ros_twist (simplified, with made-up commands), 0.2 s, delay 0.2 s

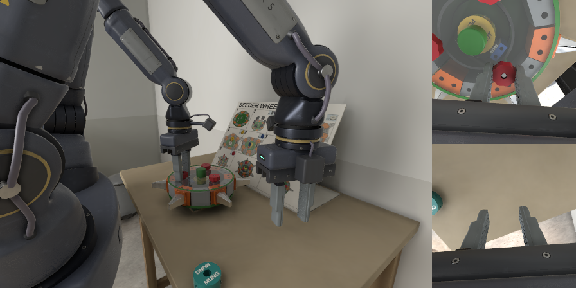R 428 -284 101, 0 0 -100, 96 -28 0, 38. L 347 21 85, 0 0 -100, -82 -58 0, 26. Base. Camera 175 -487 300, 47 85 -24, 87 -49 -2

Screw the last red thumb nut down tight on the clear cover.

right_twist: {linear: {x: 0.000, y: 0.000, z: 0.000}, angular: {x: 0.00, y: 0.00, z: 0.00}}
right_gripper: {position: 0.038}
left_twist: {linear: {x: 0.000, y: 0.000, z: 0.000}, angular: {x: 0.00, y: 0.01, z: -2.09}}
left_gripper: {position: 0.000}
cmd_vel: {linear: {x: 0.000, y: 0.000}, angular: {z: 0.00}}
